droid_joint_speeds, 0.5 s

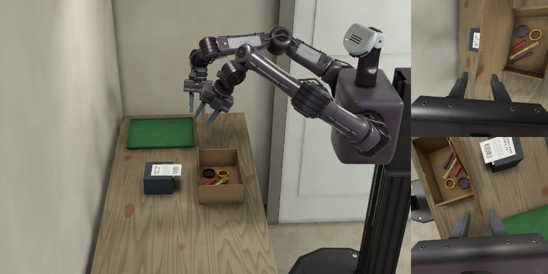R joints 121 17 -133 49 -68 57 -134, 657 -189 237, 5 31 -95, 99 -17 0, 36. L joints 131 20 -106 80 -76 13 -117, 624 78 343, 50 -7 -86, -86 -6 -50, 44. Torso joints 653. Base. Camera 555 1724 1241, 3 -86 -51, -100 -3 -1

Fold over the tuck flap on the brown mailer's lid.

[-0.12, -0.05, -0.05, 0.01, 0.16, 0.03, -0.19, 1.00, -0.03, 0.03, -0.16, 0.21, 0.23, -0.09, 0.17, 0.65, 0.001, 0.000, 0.000, 0.000]
